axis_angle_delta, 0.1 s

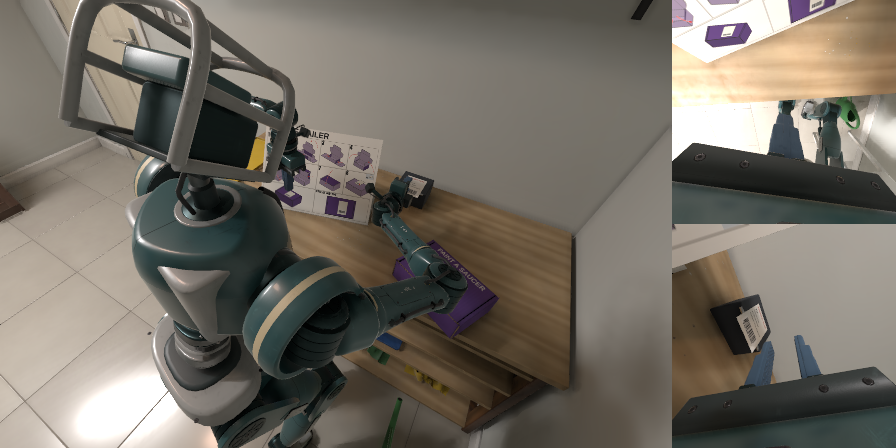R 665 16 158, 95 27 -14, 14 3 99, 30. L 309 191 237, 0 1 -100, -1 -100 -1, 0. Base. Camera -77 -394 776, 50 50 -71, 72 -69 3

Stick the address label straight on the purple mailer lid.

right position: 0.2 0.2 -4.0; rotation: 0.63 -0.78 0.00 0.1
left position: 0.0 0.0 0.0; gripper: 0.0
base: 0.0 0.0 0.0
